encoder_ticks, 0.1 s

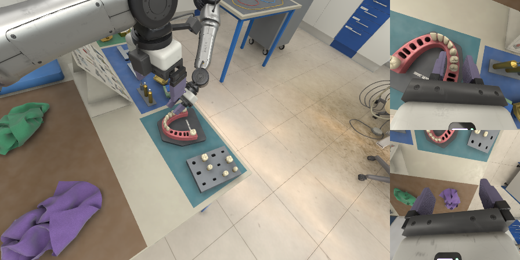R joints 92 12 -78 88 -88 96 -18, 519 39 400, 2 11 -99, 100 8 3, 94. L joints 78 54 -125 101 -25 33 -111, 409 207 89, -11 -80 -60, -99 14 0, 36. Torso joints 442. Base. Camera 761 -172 676, -29 50 -82, 75 65 13
3099,2183,1158,3052,1048,3140,1846,94,2940,2668,628,3194,1765,2425,780,36,442,0,0,2048

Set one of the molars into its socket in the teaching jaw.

3100,2184,1158,3052,1049,3141,1845,94,2977,2673,638,3212,1814,2360,839,36,441,0,0,2048
